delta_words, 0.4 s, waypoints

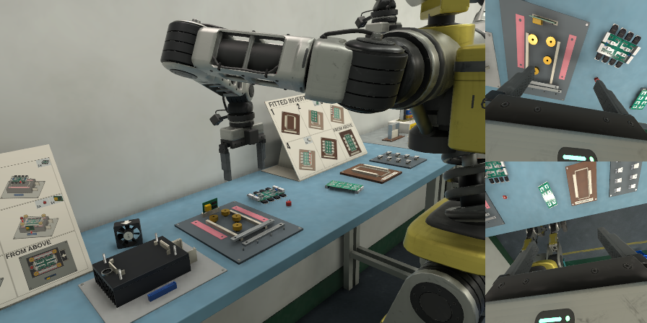R 393 66 1056, 0 100 0, 75 0 66, 110. L -15 294 911, 0 100 0, 74 0 67, 110. Base. Camera 428, -2 28 96, 100 7 0

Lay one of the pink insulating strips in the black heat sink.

R right 0 L down 60 tipaway 0 close 76 B499500500
